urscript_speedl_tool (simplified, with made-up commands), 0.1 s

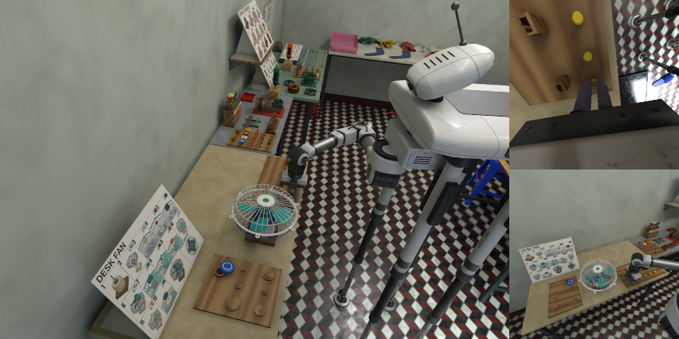R 223 1010 1134, -1 100 0, 97 1 -23, 12. Base. Camera 1044, 3 61 79, 100 -5 0

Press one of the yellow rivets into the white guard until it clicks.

speedl(in_tool([0.000, 0.000, 0.000, 0.00, 0.00, 0.00]), a=5)
rq_move(254)
set_base([0.000, 0.000, 0.00])
